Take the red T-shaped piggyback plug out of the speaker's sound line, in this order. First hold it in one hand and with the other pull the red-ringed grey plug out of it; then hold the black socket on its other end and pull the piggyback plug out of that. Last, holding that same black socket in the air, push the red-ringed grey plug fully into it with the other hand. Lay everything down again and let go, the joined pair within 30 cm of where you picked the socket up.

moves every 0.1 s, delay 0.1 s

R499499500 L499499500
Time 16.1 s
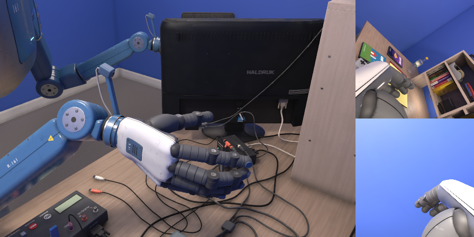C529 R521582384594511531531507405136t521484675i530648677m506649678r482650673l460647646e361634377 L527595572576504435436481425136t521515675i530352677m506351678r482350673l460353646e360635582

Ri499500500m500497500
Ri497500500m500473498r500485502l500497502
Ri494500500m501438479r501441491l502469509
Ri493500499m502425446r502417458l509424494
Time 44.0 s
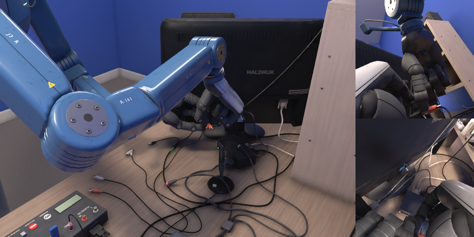C529 R525630478466594505590531529000t525550655i528574655m509565588r486562579l468560572e456571373 L521627483586551504451585480010t521455677i522409679m509438605r486443594l470445585e386611566

hold
hold
hold
hold
hold
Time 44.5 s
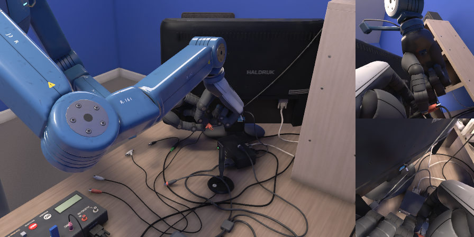C529 R525630478466594505590531529000t525550655i527574655m509565588r486562579l468560572e456571373 L521627483586551504451585480010t521455677i522409679m509438605r486443594l470445585e386611566

hold
Lt500499500i500501500
Lt500495500i500504500
L498499500
Lt500496500i500505500
Lt500496500i500505500
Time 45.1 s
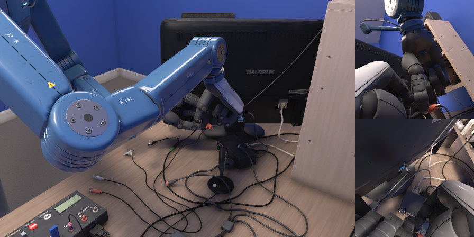C529 R525630478466594505590531529000t525550655i527574655m509565588r486562579l468560572e456571373 L521627483586551504451585480004t521450677i522412679m509438605r486443594l470445585e386611566

L499498501t500496500i501505500
Lt500496500i501506500
L499499501t500496500i501506500
Lt500501500i501507500
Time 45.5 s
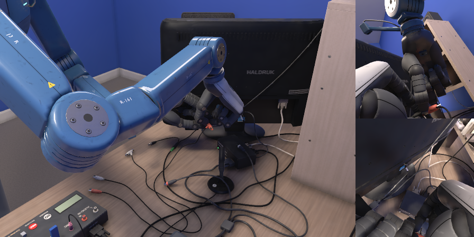C529 R525630478466594505590531529000t525550655i527574655m509565588r486562579l468560572e456571373 L521627483586551504451585480000t521447677i523417680m509438605r486443594l470445585e386611566

Lt500496499i501506498l500500499
Lt501486495i502516493m500500497r500500497l501499497
Rt502511495i501492496m500499501 Lt503474490i505527488m500501495r500500496l501499496
Rt502509496i501494497 L498498500t503470488i506531486r500500496l501499496
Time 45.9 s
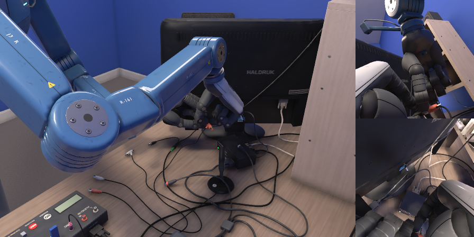C529 R525630478466594505590531529000t525550655i527574655m509564589r486562579l468560572e456571373 L521627483586551504451585480000t522444676i525421679m509439602r486443591l470444582e386611566

Rt502511494i501492496 L497498499500500500500t503469487i505534484m500500495r500500496l501499496
Rt503513493i502491495 Lm500500495r500500496l501499497
Rt503516492i502489494 Lm500500496r500499496l500499497
Rt503518491i502488493 Lm500500496r500499496l500500497
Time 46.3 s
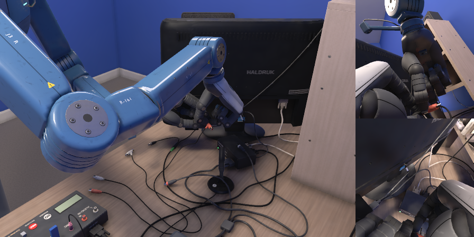C529 R525630478466594505590531530000t525550655i527574655m509564589r486562579l468560572e456571373 L521627483586551504451585480000t521443676i523422678m509439597r486442586l470443578e386611566

Rt504520489i503486491 Lm500500496r499499496l500499497
Rt503520489i501485490 Lt504470487m500500496r499499496l500499497
Rt503523488i499482489 Lm500499496l500499497
Ri502483490 Lr500498498l500499498
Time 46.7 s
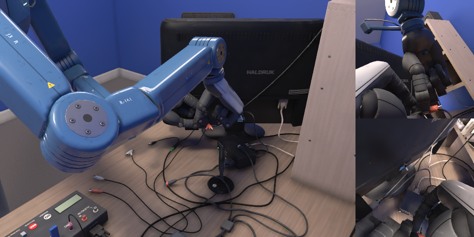C529 R525630478466594505590531529000t524551655i528573655m509564589r486562579l468560572e456571372 L521627483586551504451585480000t521443676i523422678m509438592r486441581l469441574e386611566

Lm500498498r500498498
R500499501
hold
hold
Rt506523487i503484491
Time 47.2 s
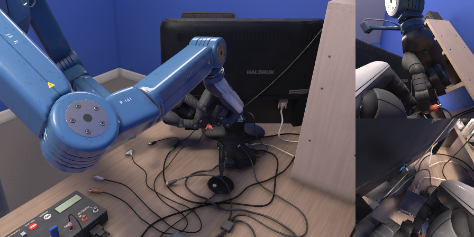C529 R525630478465594505590532530000t523550656i527572655m509564589r486562579l468560572e456571373 L521627483586551504451585480000t521443676i523422678m509436590r486440580l469441573e386611566

hold
R500499500
R500499500
R500499499
R501499498
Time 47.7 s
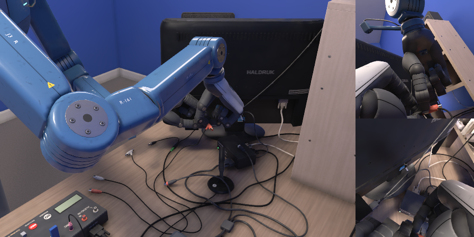C529 R525630478465594505590532530000t523550656i528572655m509564589r486562579l468560572e456571372 L521627483586551504451585480000t521443676i523422678m509436590r486440580l469441573e386611566

R502499497
R502499496
R503499494 L497498501
R503499493t506524486
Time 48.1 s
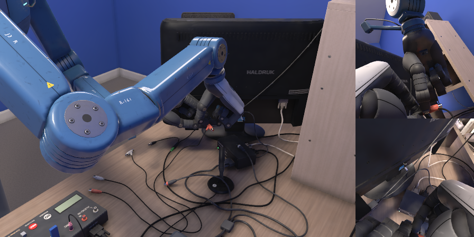C529 R525630477465594505590532530000t524550656i528571655m509564589r486562579l468560572e456571372 L521627483586551504451585480000t522443676i523423678m509436590r486440580l469441573e386611565

R504500492
R505500491
R506500490
R506500489t506525485i502487491 Lt501471487i505529487m500500499r499499499
